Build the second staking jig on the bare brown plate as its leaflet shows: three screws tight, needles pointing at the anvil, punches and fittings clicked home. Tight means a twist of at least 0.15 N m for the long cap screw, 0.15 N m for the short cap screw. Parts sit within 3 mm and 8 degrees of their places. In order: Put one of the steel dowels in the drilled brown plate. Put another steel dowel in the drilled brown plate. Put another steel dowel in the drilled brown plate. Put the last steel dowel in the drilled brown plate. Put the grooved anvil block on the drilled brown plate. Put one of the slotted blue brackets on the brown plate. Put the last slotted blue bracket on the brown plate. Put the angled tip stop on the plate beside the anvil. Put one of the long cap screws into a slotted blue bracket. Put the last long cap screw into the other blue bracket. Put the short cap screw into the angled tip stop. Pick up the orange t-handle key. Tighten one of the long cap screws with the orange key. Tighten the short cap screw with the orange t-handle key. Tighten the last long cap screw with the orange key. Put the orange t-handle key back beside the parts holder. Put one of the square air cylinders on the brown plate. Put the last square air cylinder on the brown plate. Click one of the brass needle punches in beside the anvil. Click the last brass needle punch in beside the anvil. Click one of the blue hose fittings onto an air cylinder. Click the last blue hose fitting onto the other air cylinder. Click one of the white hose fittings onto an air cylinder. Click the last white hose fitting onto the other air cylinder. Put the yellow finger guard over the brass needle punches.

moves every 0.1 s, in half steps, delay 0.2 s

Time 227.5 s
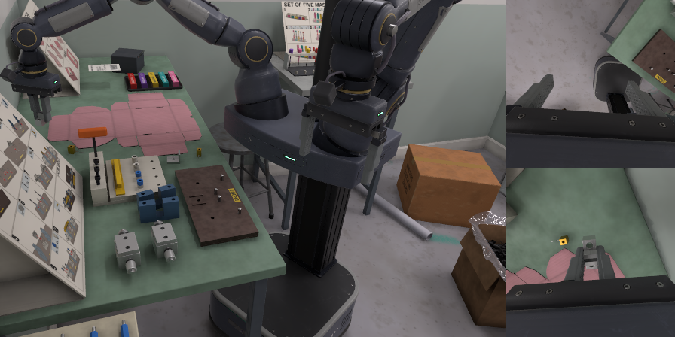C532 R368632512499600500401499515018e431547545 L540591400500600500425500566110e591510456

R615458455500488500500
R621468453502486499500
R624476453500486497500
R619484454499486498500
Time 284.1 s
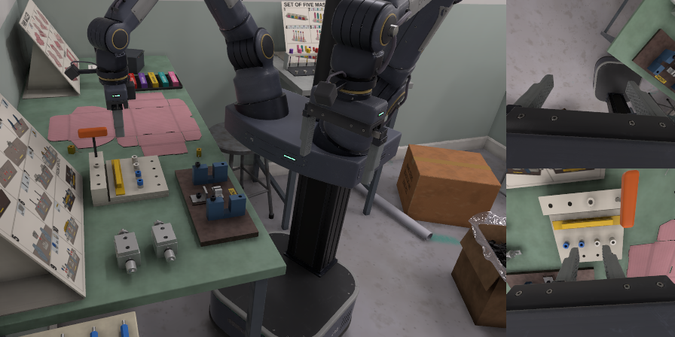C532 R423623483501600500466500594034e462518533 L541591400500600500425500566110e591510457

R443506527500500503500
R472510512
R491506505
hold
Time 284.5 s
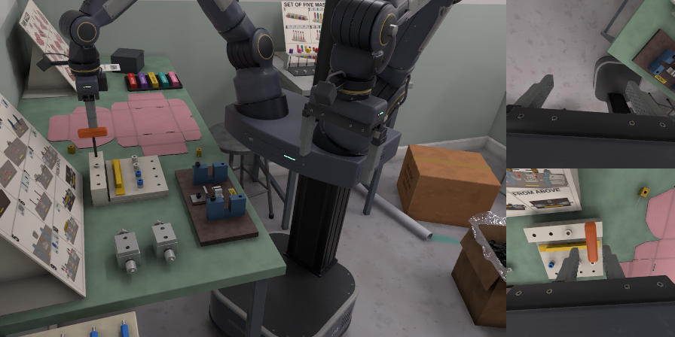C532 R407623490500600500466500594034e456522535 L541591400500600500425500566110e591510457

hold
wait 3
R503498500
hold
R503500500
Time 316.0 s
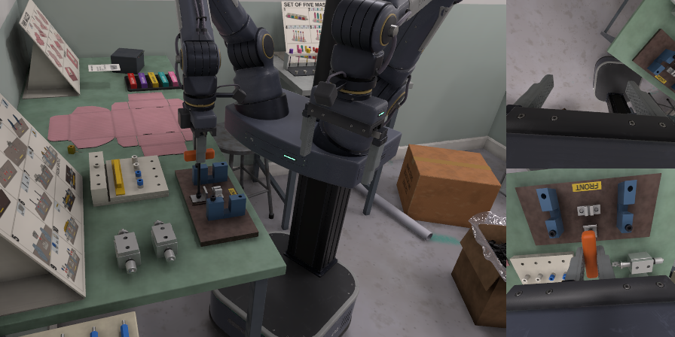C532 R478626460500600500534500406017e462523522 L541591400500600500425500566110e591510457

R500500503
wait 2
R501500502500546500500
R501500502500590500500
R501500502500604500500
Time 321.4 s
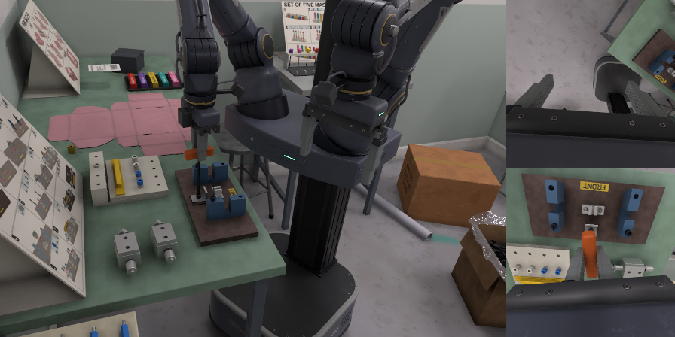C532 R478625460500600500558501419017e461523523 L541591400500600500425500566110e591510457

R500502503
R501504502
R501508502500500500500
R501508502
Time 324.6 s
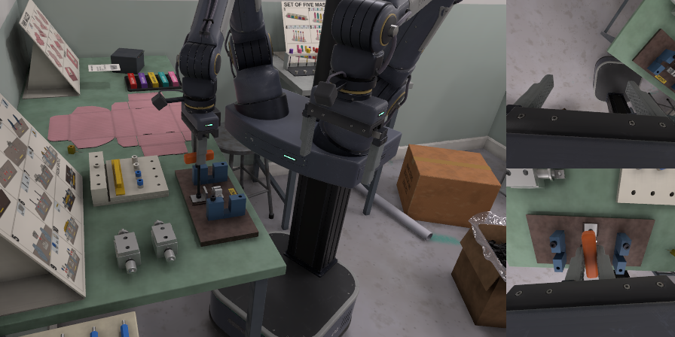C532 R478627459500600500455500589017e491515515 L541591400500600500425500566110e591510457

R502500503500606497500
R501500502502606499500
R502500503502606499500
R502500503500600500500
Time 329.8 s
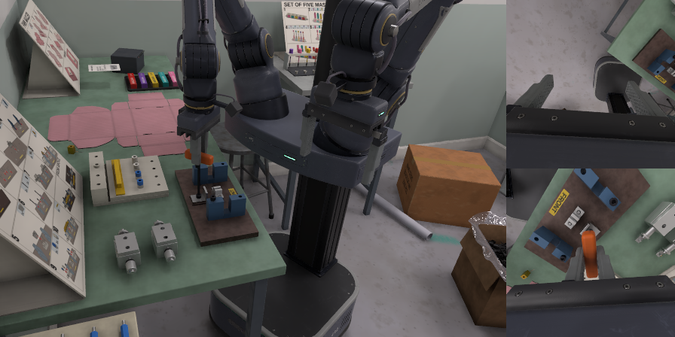C532 R478627460500600500450500413017e469520520 L541591400500600500425500566110e591510457

R500502503500608500500
R500502503499608498500e538490487
R500502503500608497500
R502500503502606499500
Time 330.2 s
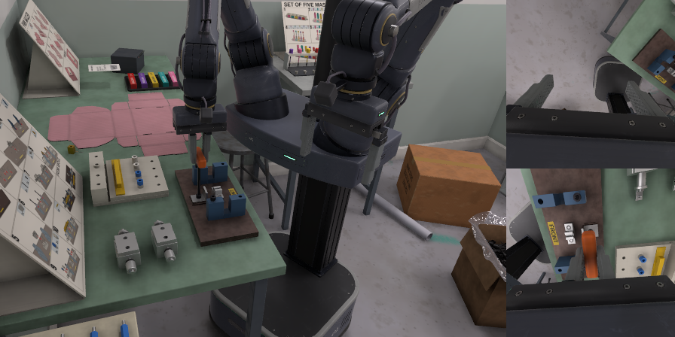C532 R478627460500600500403500477017e476517519 L541591400500600500425500566110e591510457

R502500503500608500500
R502500503500606500500
R502500503502606499500
R501500502500608497500
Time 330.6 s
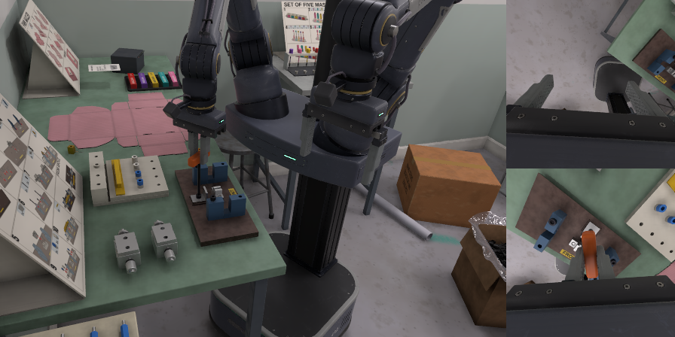C532 R478628460500600500412500547017e485515517 L541591400500600500425500566110e591510457

R502500503499606498500
R502502503500608500500
R502502503500608497500
R501502502500606497500
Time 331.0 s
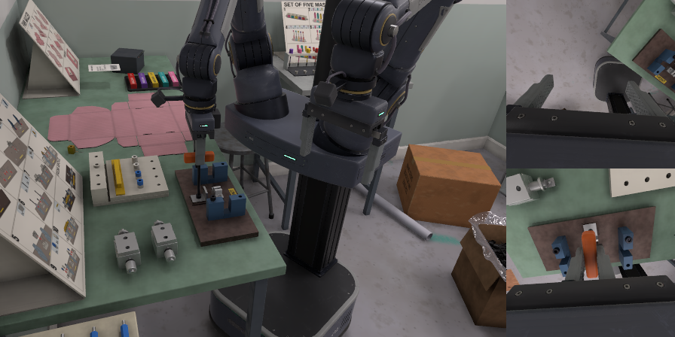C532 R478628460500600500484500599017e494515514 L541591400500600500425500566110e591510457

R501502502499608498500
R502500503500608500500
R501500502500598500500
R501496502500552500500
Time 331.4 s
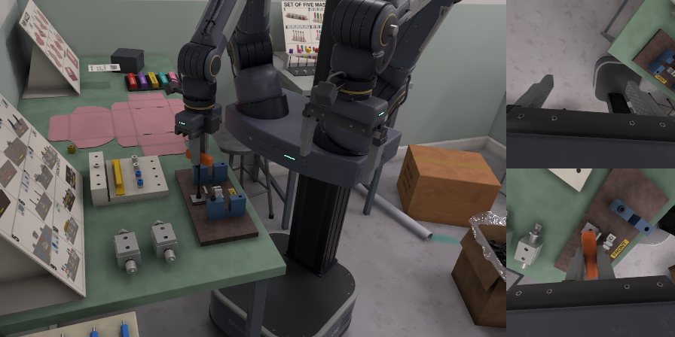C532 R478628460500600500561500579017e503515511 L541591400500600500425500566110e591510457

R501490502499506498500
R501486502499490498500
R501486502499486498500
R500494503500450500500
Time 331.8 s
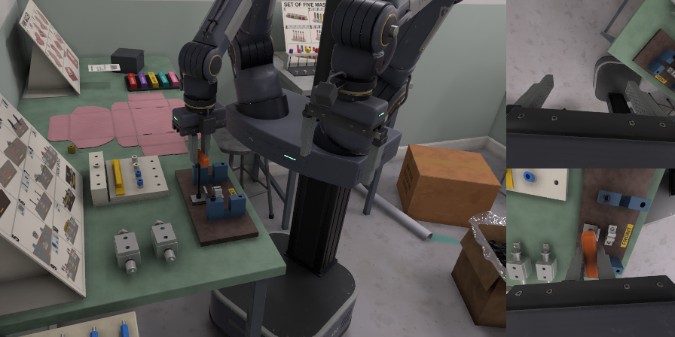C532 R478627459500600500582500558017e509516510 L541591400500600500425500566110e591510457

R500498503500408500500
R498498504500390500500
R498498504500388500500
R500498503500386500500
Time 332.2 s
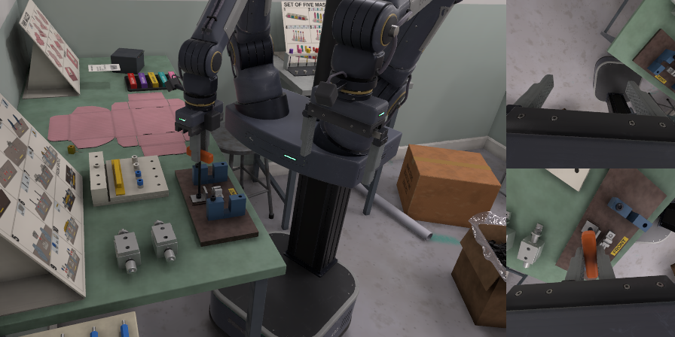C532 R478626459500600500546500589017e504515512 L541591400500600500425500566110e591510457

R501498502500386500500
R501498502500386500500
R500498503500386500500
R500498503500388500500
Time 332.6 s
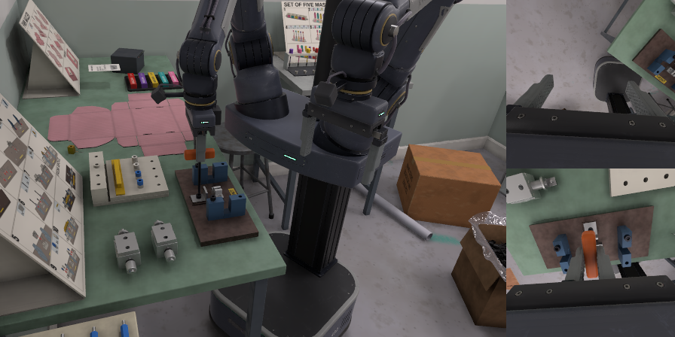C532 R478625459500600500461500592017e493514516 L541591400500600500425500566110e591510457

R500500503500388500500
R500500503500388500500
R500498503500386500500
R500498503500386500500e469510506
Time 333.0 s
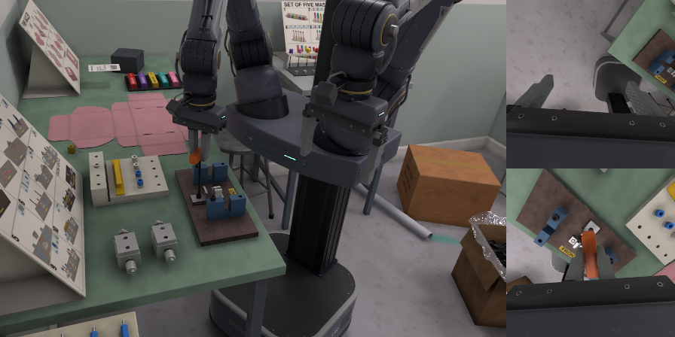C532 R478626460500600500405500531017e484515518 L541591400500600500425500566110e591510457

R501498502500384500500
R501498502500386500500
R500498503500388500500
R500500503500386500500
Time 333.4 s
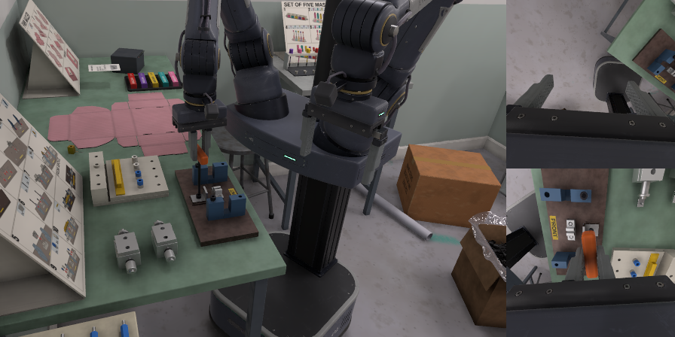C532 R478625459500600500416500446017e476517520 L541591400500600500425500566110e591510457

R500500503500386500500
R500500503500384500500
R501498502500384500500
R501498502500386500500
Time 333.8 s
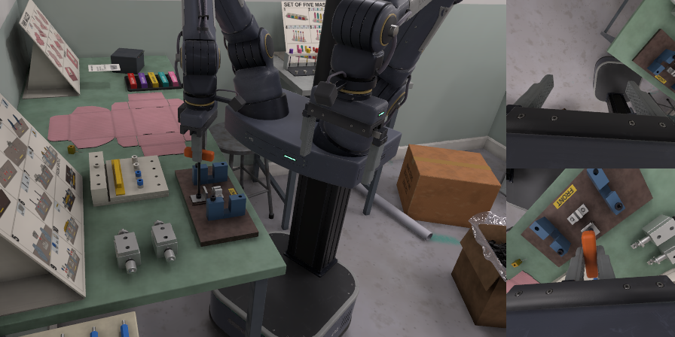C532 R478625460500600500487500401017e469519521 L541591400500600500425500566110e591510457

R501498502499386498500
R500500503499386498500
R500500503500394500500
R500500503500436500500
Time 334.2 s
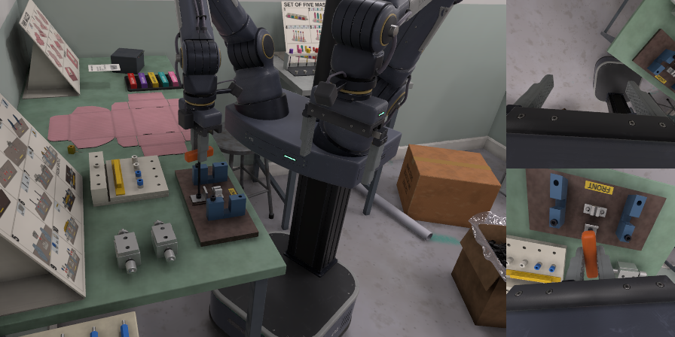C532 R478625459500600500568500426017e461523523 L541591400500600500425500566110e591510457

R501502502500478500500
R502506503
R501508502
R500508503
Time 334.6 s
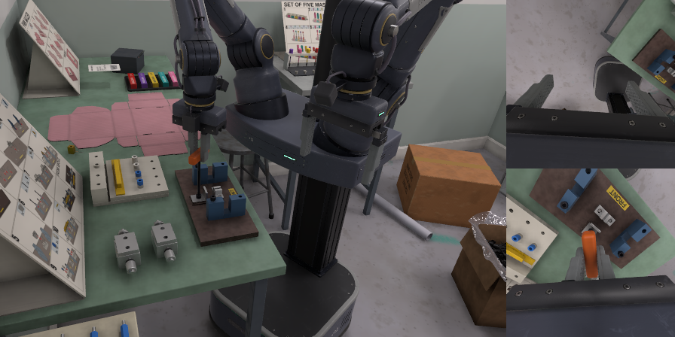C532 R478626460500600500591500459017e457526523 L541591400500600500425500566110e591510457

R501506502
hold
hold
R501500504499500498500
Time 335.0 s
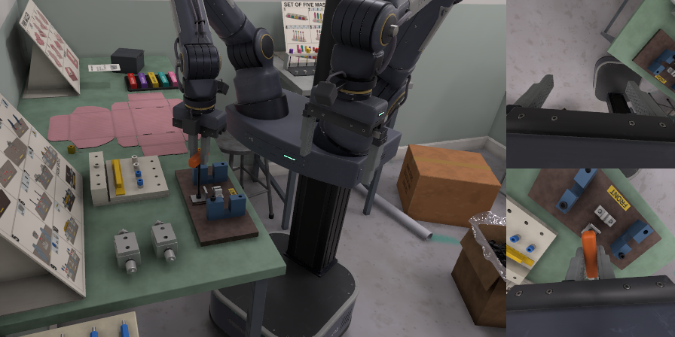C532 R478628459500600500591501459017e457527522 L541591400500600500425500566110e591510457

hold
hold
R501502502500546500500
R501502502500590500500
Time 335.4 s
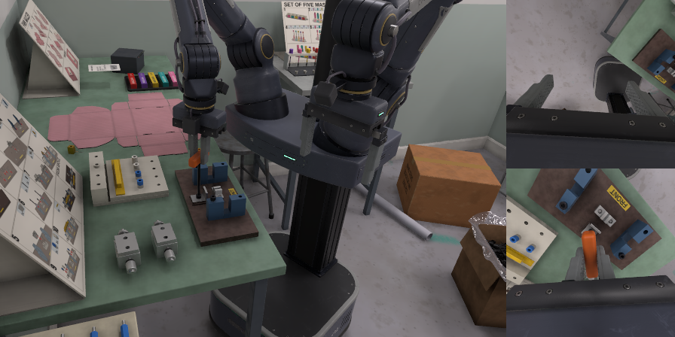C532 R478628460500600500591500459017e457526522 L541591400500600500425500566110e591510457

R501502502500604500500
R501502502500608500500
R500502503500608500500
R500502503500610500500
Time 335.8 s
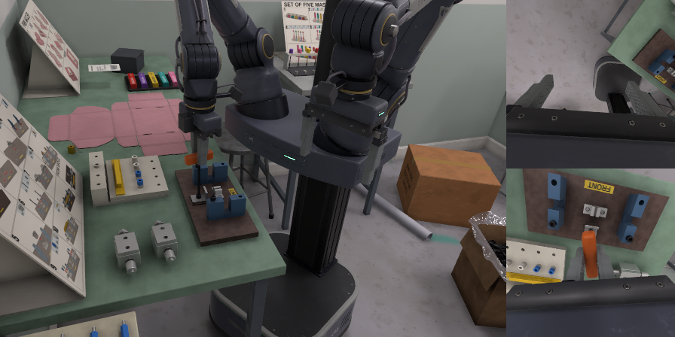C532 R478628460500600500550500413017e461524522 L541591400500600500425500566110e591510457

R500502503500608500500
R501502502500608500500e538484490
R501502502500606500500
R502502503500608500500
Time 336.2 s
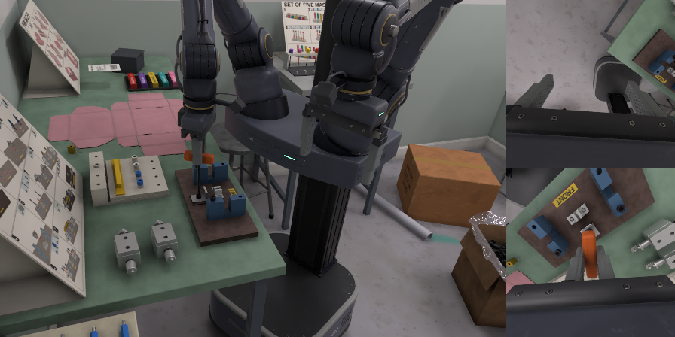C532 R478628460500600500471500404017e467520521 L541591400500600500425500566110e591510457

R501502504500610500500
R501502504500608500500
R500502503502608499500
R501502502502610499500
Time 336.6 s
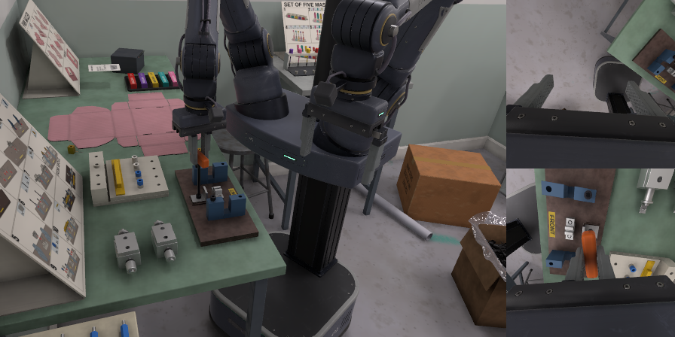C532 R478628460500600500416500446017e475517519 L541591400500600500425500566110e591510457

R502502503500608500500
R502502503500606500500
R501502504500606500500
R502502503502602499500
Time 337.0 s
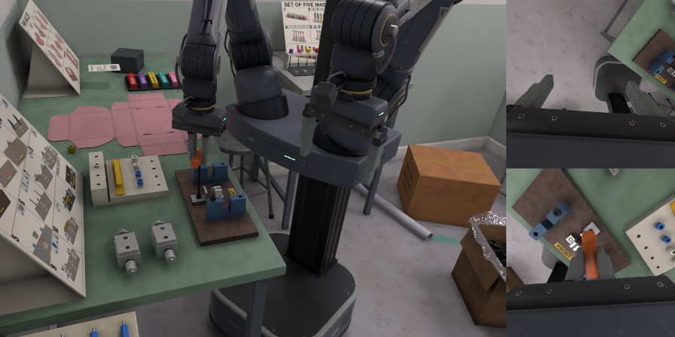C532 R478628460500600500406500534017e483516517 L541591400500600500425500566110e591510457

R502500503500576497500
R502500503500552500500
R502500503500540500500
R501500502500538497500
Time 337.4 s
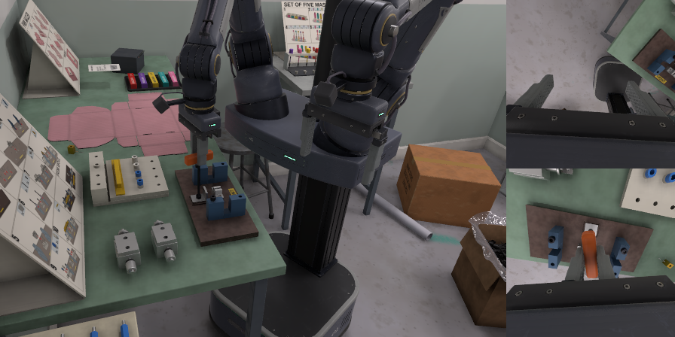C532 R478628459500600500442500582017e490515515 L541591400500600500425500566110e591510457

R500500503500536497500
R502500503500536500500
R502500503500536500500
R502500503499534498500
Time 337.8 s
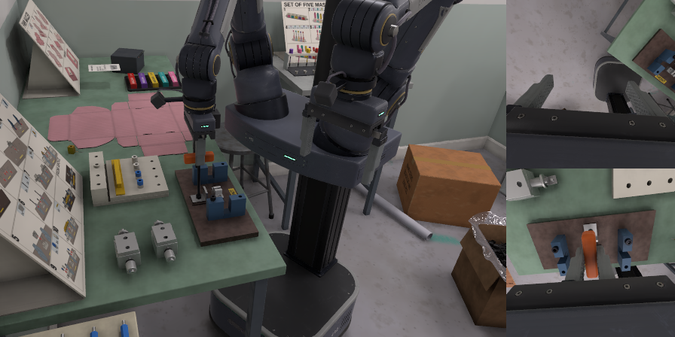C532 R478628459500600500472500596017e493515514 L541591400500600500425500566110e591510457

R501500502500526497500
R501500502502516499500
R502500503500514500500
R502500503499514498500
